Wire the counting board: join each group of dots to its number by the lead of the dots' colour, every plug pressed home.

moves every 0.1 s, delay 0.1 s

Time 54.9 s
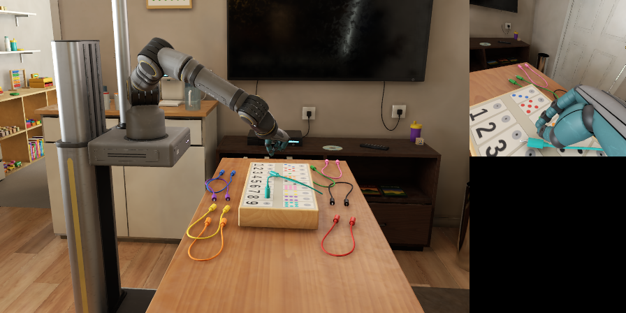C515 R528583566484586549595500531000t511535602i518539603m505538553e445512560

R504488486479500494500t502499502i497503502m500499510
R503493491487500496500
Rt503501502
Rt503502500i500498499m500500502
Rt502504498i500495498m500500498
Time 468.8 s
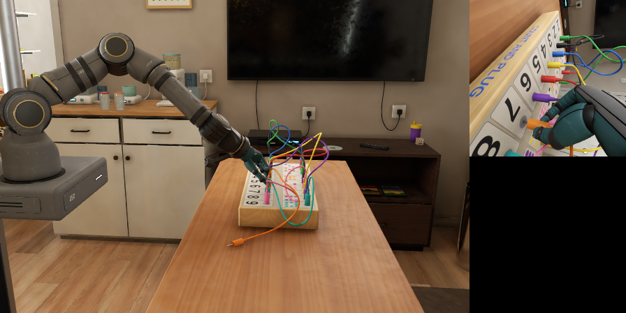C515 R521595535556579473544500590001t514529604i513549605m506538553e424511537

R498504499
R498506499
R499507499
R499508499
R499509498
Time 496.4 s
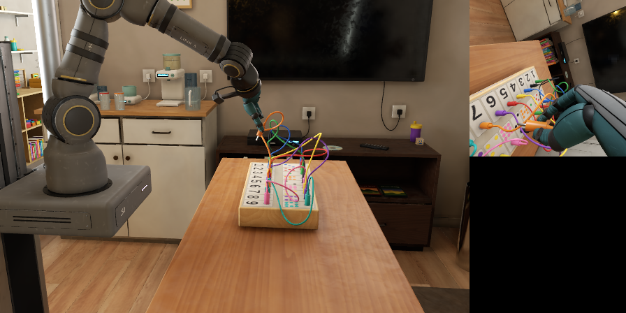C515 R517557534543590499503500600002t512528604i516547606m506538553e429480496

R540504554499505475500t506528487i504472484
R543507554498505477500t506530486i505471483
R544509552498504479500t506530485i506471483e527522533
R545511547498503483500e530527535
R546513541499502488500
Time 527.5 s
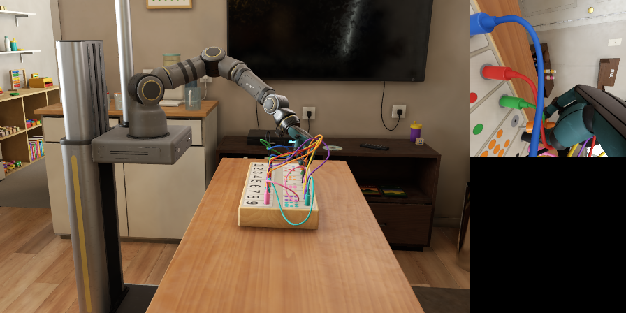C515 R551591566485578440597500476000t509531604i518548606m505537553e481521648

R500501496506503492500
R500501495507503490500
R500501496507503490500
R500500496506503491500
R500500497504503492500
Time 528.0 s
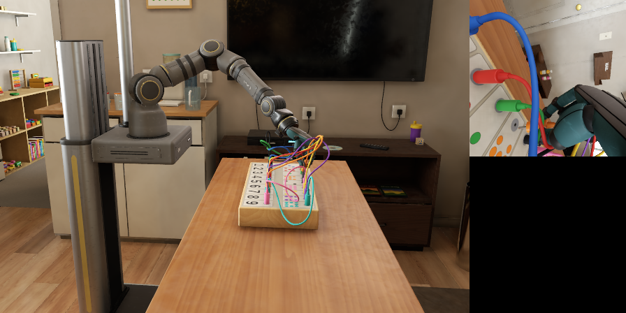C515 R551592565491584447595492471000t509531604i518548606m505537553e480515643

R501500497503503494500
R500500498
hold
hold
R500501499
R501503499
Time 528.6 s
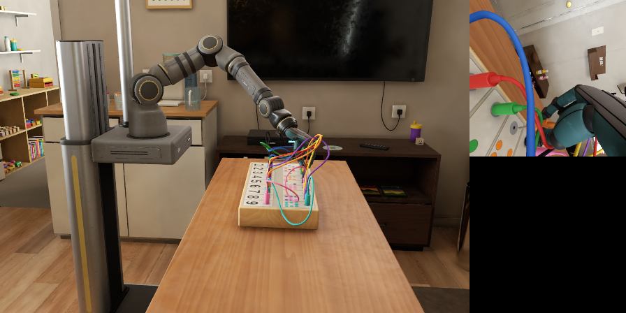C515 R552592564495586450594487468000t509531604i518548606m505537553e479511638

R501505499
R500507500
R499508500
R498508501
R498506501
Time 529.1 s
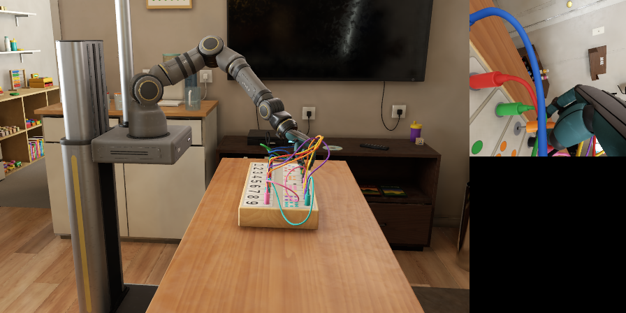C515 R552594565495586450594487468000t509531604i518548606m505537553e480512638

hold
hold
hold
hold
R498503501
R496505502
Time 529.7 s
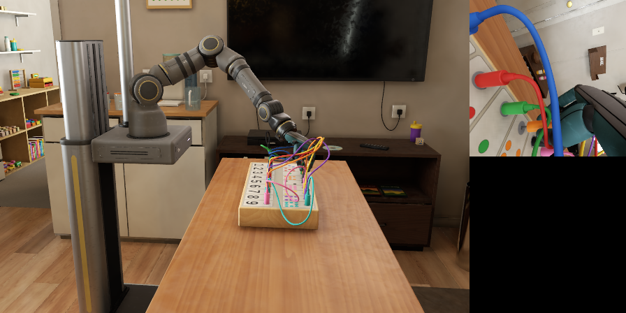C515 R551595565496586449594486468000t509531604i518548606m505537553e480512637

hold
R497504502
hold
hold
hold
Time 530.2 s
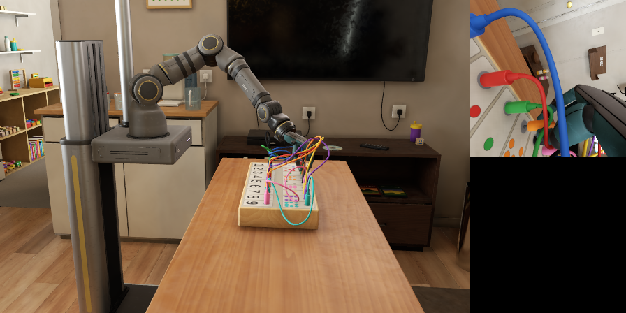C515 R551595565496586449594486468000t509531604i518549606m505537553e480511637

hold
R498504500t505518493i498480491
R497505501t506524489i500474486
R497506501t507525488i500473485
R497507500
R497508500i504472485
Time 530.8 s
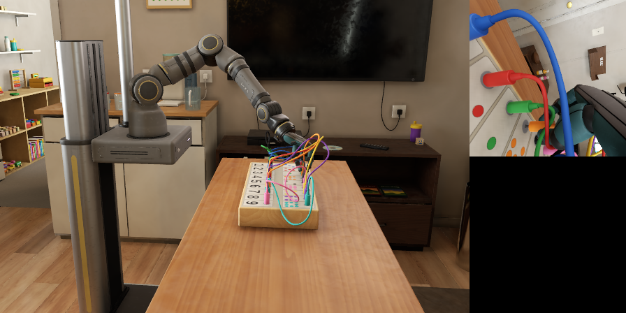C515 R550596566496586449594486468000t508531604i515549606m505537553e480511637

R498509500
R497510500
R497511500
R497512499
R498512499
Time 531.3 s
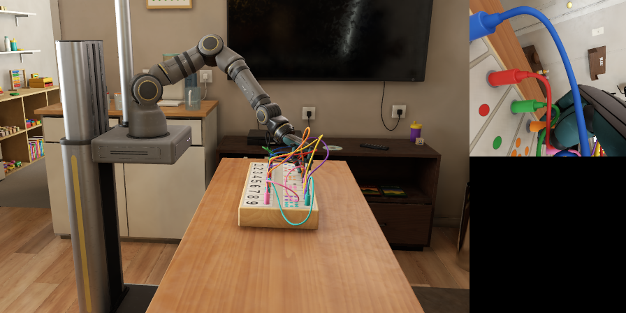C515 R550597566496586449594485468000t507532603i513550606m505537553e480511636

hold
hold
hold
hold
hold
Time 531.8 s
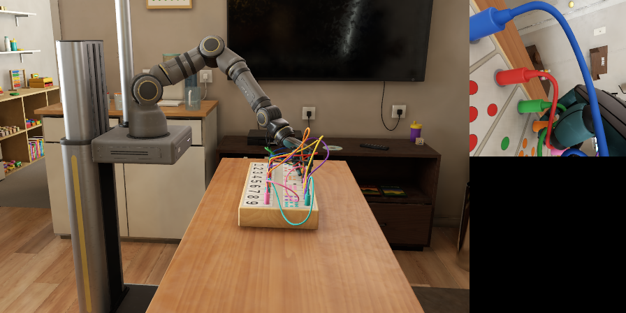C515 R550599566496586449594486468000t507532603i513550606m505537553e481512635

hold
R497502498t509525488
R497501498t508520491i504476488m500500501
R497500498t507505498i502490496m500500502
Rt505491501i499505499m500500505
R498499499t505487501i498508499m500499508
R498497500t504486501i498509499
R500489504t502489501i499507500m500500504
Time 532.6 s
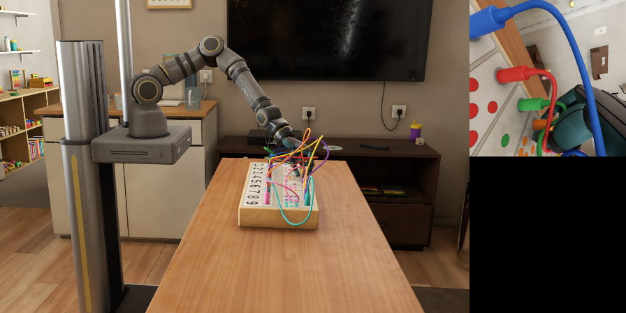C515 R550599566495586450594487468010t512524604i513556605m505536560e480511635

R501481509501500500500t501492500i500502500m500500502
R505468514506501500500e491501530
R509458518512502501500i500498500e491505533
R513452518517503501500t500499500
R513451517520503501500t500501501
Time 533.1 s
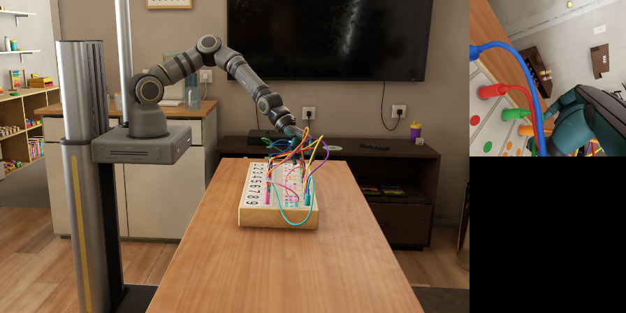C515 R551589570494590456593490466021t514515604i513560605m505536562e478511642

R508456514520503500500t500503501
R504463511519502499500t499504500
R501470509517502498500t499504500
R500475506514501498500
R500483504510501498500
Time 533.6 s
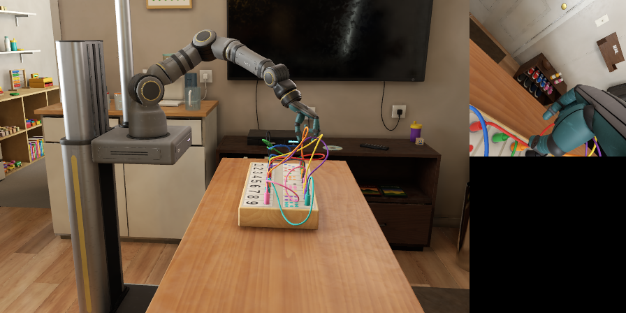C515 R554574576494598481592498461016t513518605i513559605m506536562e475507643

hold
hold
hold
hold
hold
